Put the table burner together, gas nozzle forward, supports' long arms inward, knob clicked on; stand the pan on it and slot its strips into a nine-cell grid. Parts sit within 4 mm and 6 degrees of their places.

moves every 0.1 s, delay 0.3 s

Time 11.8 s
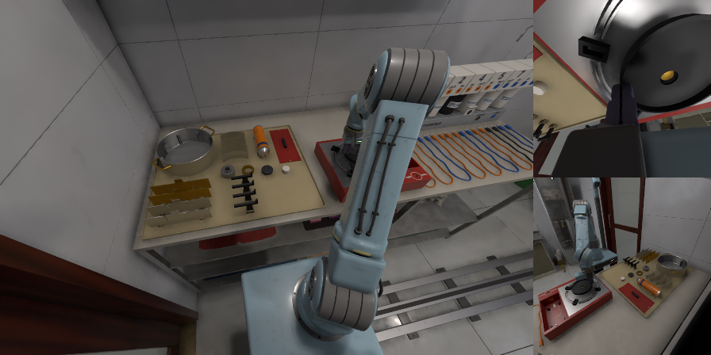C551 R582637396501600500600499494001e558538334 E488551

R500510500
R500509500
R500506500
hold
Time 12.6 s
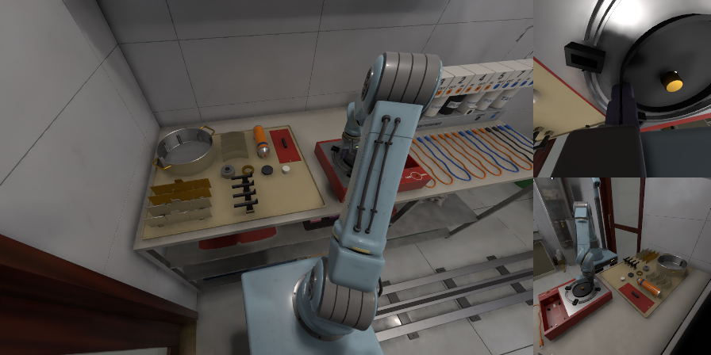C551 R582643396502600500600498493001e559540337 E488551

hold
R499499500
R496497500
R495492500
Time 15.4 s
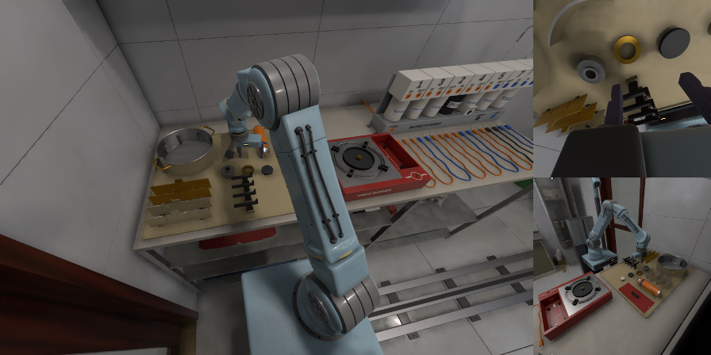C551 R477636392501600501600499494071e509540330 E488551

R472523498
R485521499
R495514500
R499506500
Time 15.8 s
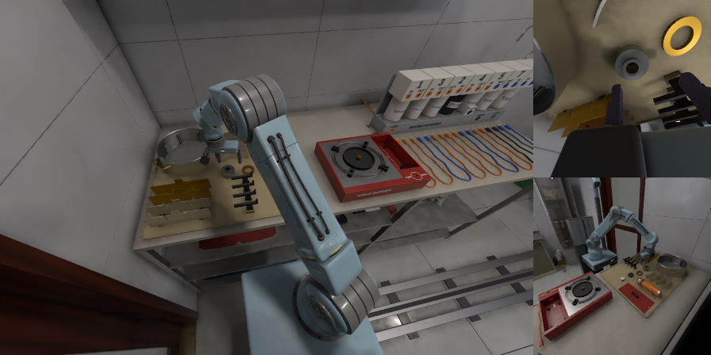C551 R456644391501600501600499494071e496549332 E488551

hold
hold
hold
hold
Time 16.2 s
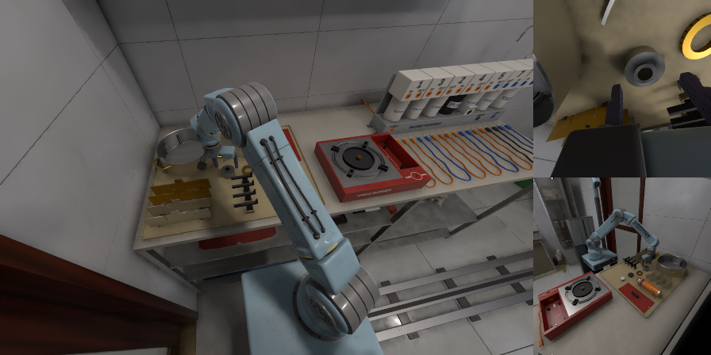C551 R454649391501600501600499494071e492553334 E488551

hold
R501510502
R502520503500499501500
R502523502
R503518501
R502512500
R501506500
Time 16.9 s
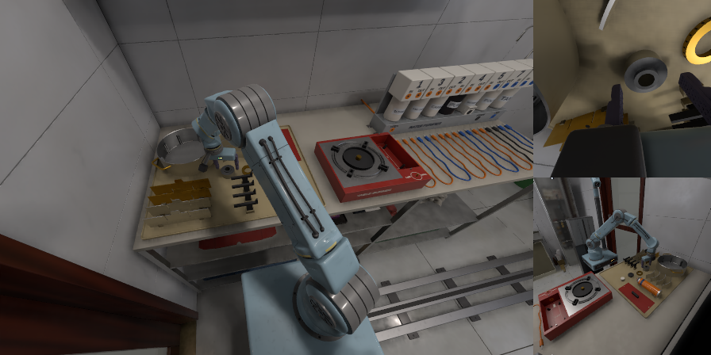C551 R454653392500600501600500494071e492555336 E488551

R500501500
R500500500
R500500500500500500460
R500500500500500500460
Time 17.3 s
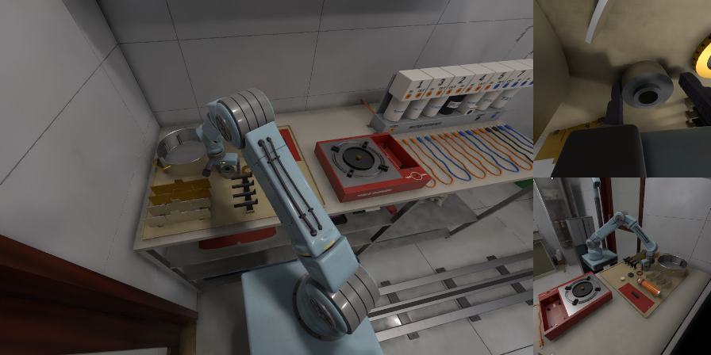C551 R455659392500600501600500495071e492557338 E488551

R500500500500500500460
R500500500500500500460
R500500500500500500490
R500500500500500500490
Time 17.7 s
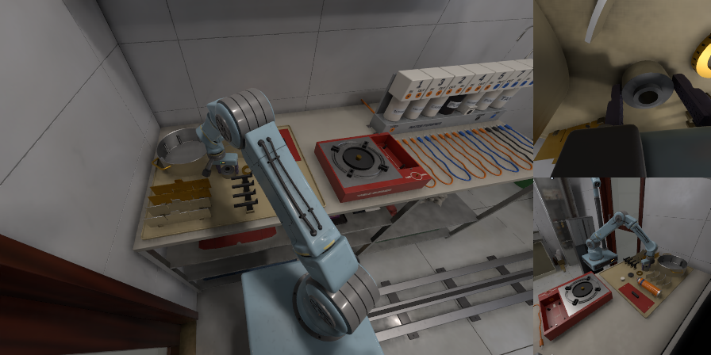C551 R455659392500600501600500495056e491557338 E488551

R500500500500500500490
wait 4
R500495500
R501489500
R502481500
R504474500
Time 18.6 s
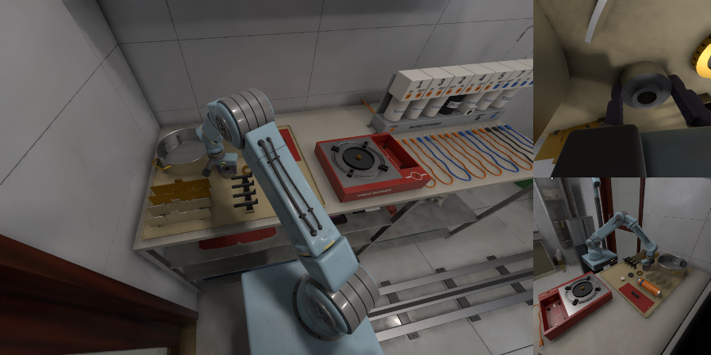C551 R455659392500600501600500495055e491557338 E488551

R511465501
R521459501
R532463501
R540470501
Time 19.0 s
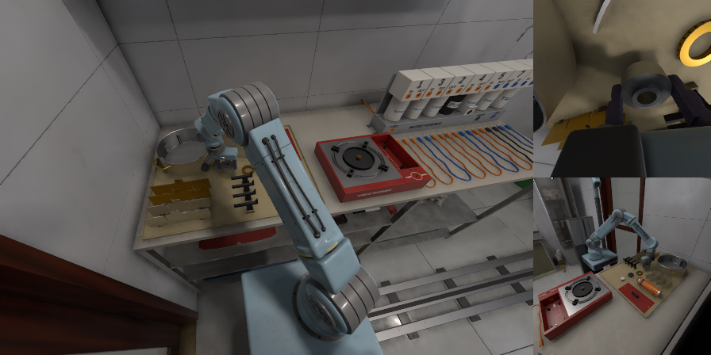C551 R456649392500600501600500495055e494553335 E488551

R546478502
R550485502
R551491502
R551494502
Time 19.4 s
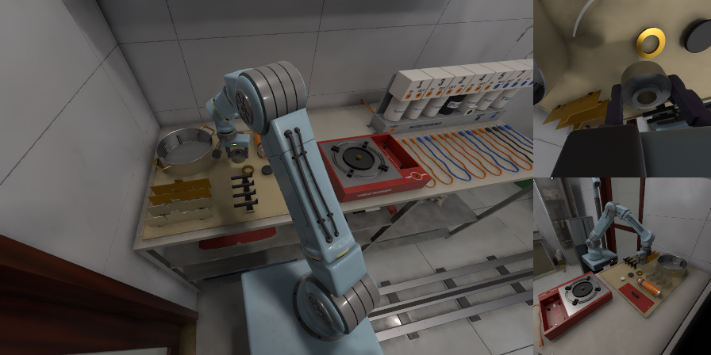C551 R471634392500600501600500495055e504542330 E488551

R551497502
R551499502
R551500502
R552500503
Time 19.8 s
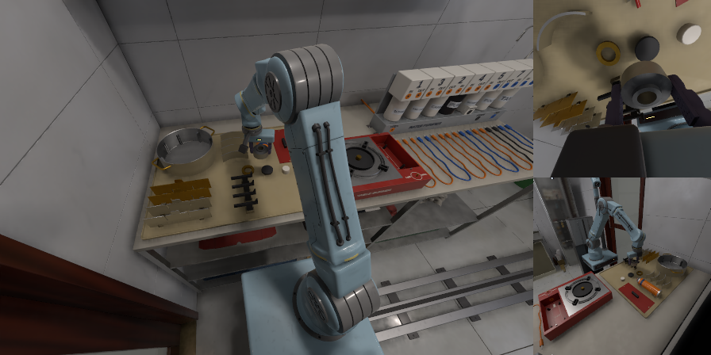C551 R493631393500600501600500495055e516536328 E488551

R551500502
R551499502
R551499502
R551500502
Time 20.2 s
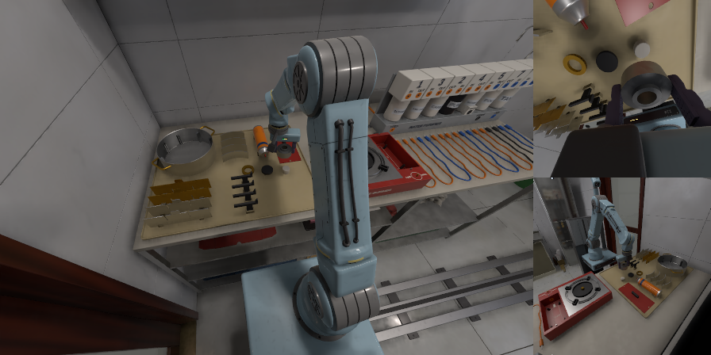C551 R516631394500600501600500495055e526533327 E488551

R552500502
R552500502
R552500503
R552500503
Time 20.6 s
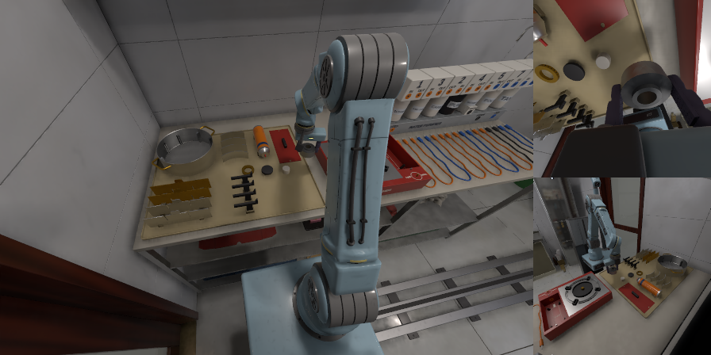C551 R539631394500600501600500495055e536532327 E488551

R551500502
R552501502
R551502502
R550503502
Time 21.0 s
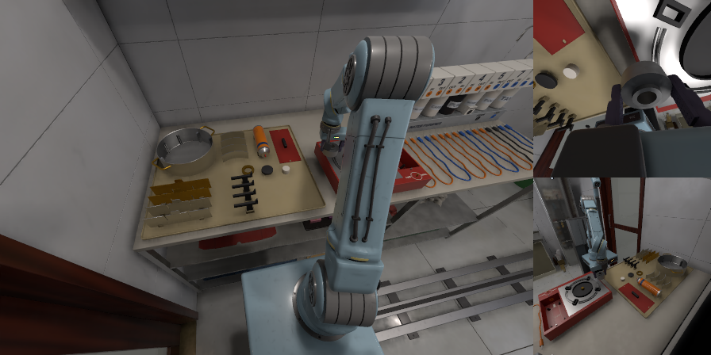C551 R562631395500600500600500495055e546533329 E488551

R543504502
R533506502
R518506501
R506506500501501499500
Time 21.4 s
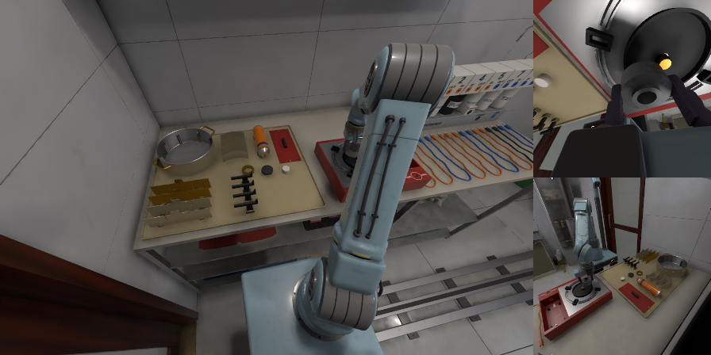C551 R584632395500600500600500495055e557536331 E488551

hold
hold
hold
hold
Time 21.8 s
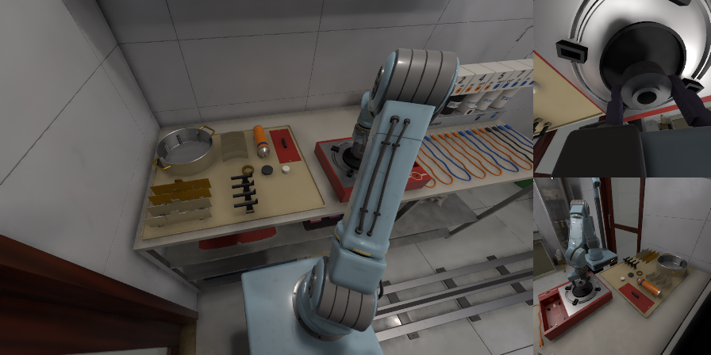C551 R590635396501600501600499494055e561538333 E488551

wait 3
R501504500499499500500
R502507500499499501500
R502508500
R501506500
R499507500
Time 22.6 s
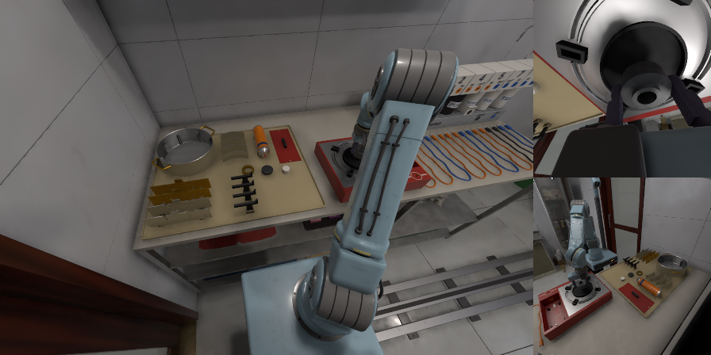C551 R590635396501600501600499494055e561539334 E488551

R499508500
R500508500
R500508500
hold
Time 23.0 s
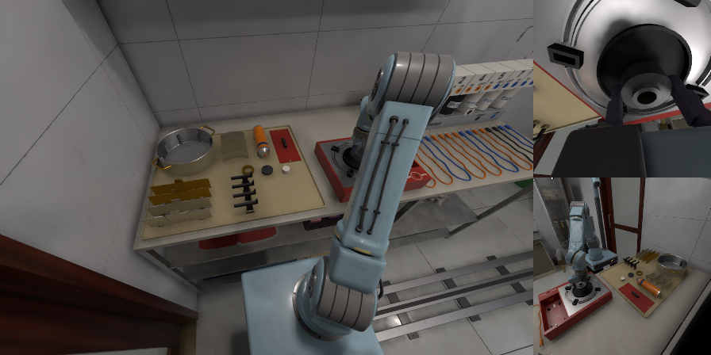C551 R591639396500600500600500495055e563540335 E488551

R500501500
hold
hold
R500501500500500500510
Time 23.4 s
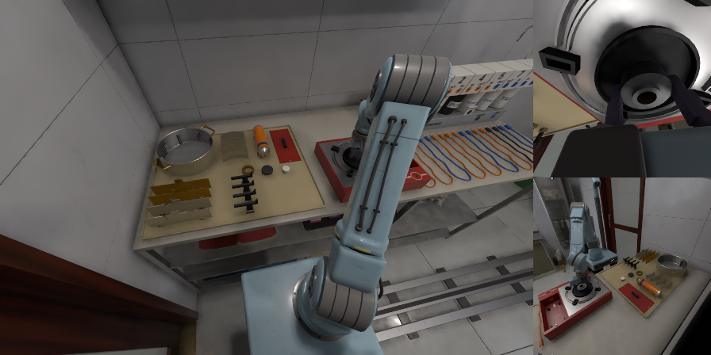C551 R591641396500600500600500495055e563541336 E488551

hold
hold
hold
R499499500
R497497500
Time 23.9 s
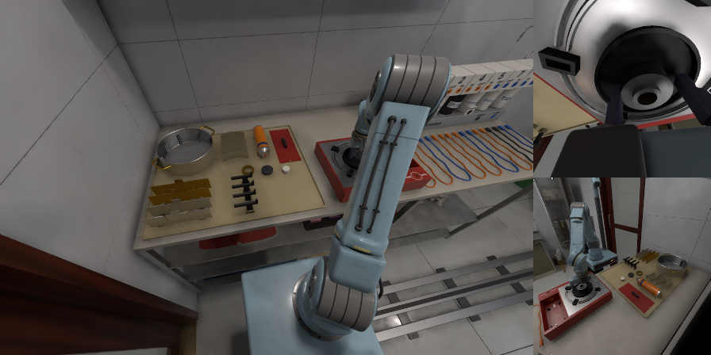C551 R591642396500600500600500495066e563541336 E488551

R496490500
R497479500
R494476500500500500503
R486483500
R473491500
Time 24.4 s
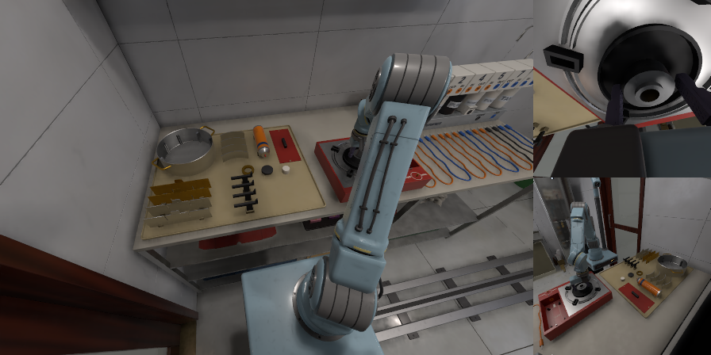C551 R590640396500600500600500495066e562540335 E488551

R460495500
R451496500
R448498499
R448499499
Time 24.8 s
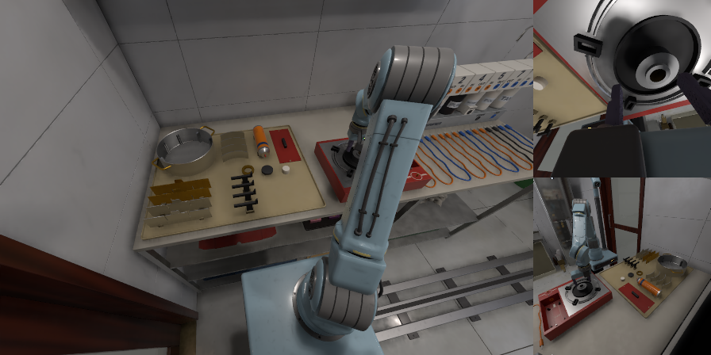C551 R583632396500600500600500495069e558536332 E488551

R449500499
R449500500
R448499499
R448500499
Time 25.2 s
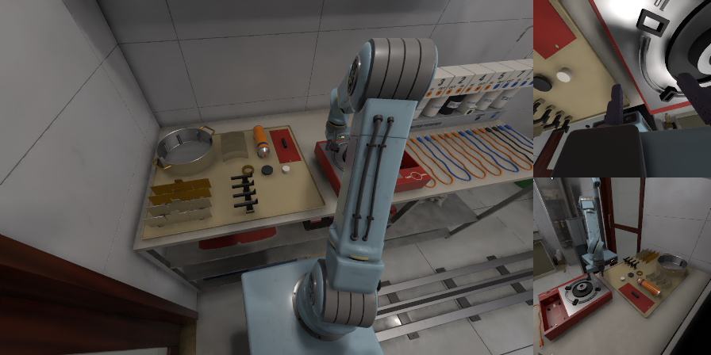C551 R561631396500600501600500495069e547533330 E488551

R449500500
R449500500
R449500499
R450501499
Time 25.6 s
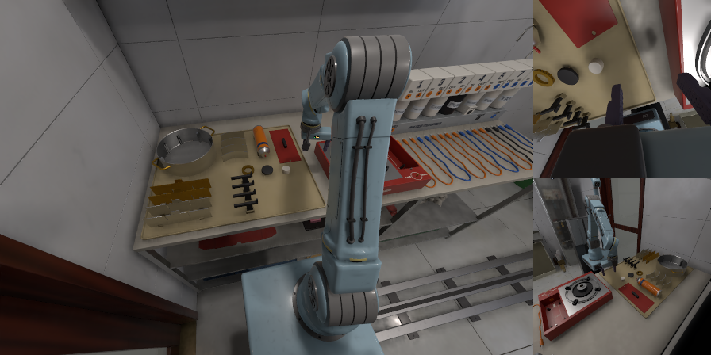C551 R539631396500600501600500495069e537532329 E488551

R450501500
R449503500
R449505499
R450509499500500500500
